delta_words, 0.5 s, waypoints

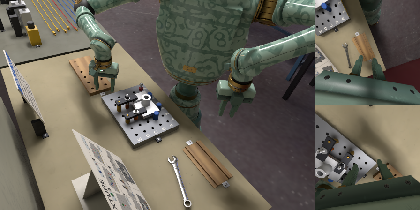R -158 686 795, 0 100 -1, -100 0 6, 56. L 297 570 578, 1 100 0, 100 -1 -8, 27. Base. Camera 1681, 7 69 72, 99 -10 0

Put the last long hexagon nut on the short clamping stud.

R left 40 down 24 near 115 cw 31 close 23 L near 1 B500500500
